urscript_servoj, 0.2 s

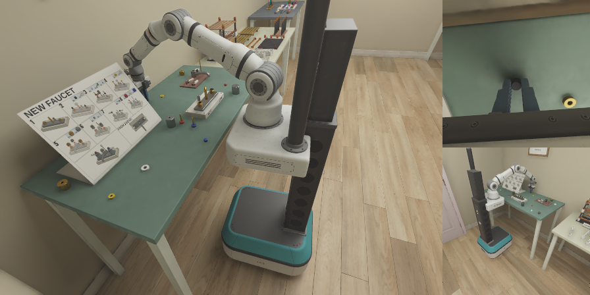R joints 12 59 63 0 57 -7, 742 -143 882, 0 0 -100, -8 -100 0, 15. Torso joints 527. Base. Camera -61 795 1457, 29 -71 -64, -95 -31 -8
servoj([0.2074, 1.0300, 1.1055, 0.0002, 1.0013, -0.1295])
rq_move(221)
set_torso([0.527])
set_base([0.000, 0.000, 0.0000])

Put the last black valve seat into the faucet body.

servoj([0.2091, 0.9641, 1.1653, 0.0001, 1.0066, -0.1309])
rq_move(229)
set_base([0.000, 0.000, 0.0001])
